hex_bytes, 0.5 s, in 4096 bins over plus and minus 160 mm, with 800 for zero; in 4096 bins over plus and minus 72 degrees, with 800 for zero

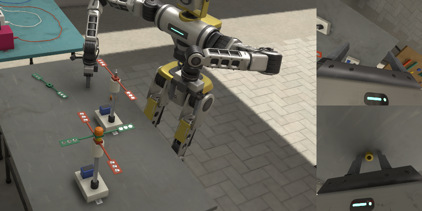R -194 1162 1702, 0 100 0, -9 0 100, 47. L 226 858 1193, 0 100 0, 73 0 -68, 110. Base. Camera 1177, 9 59 80, 99 -15 0

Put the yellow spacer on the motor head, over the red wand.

8007FF7CA800800800D71800800800800800800000800800800
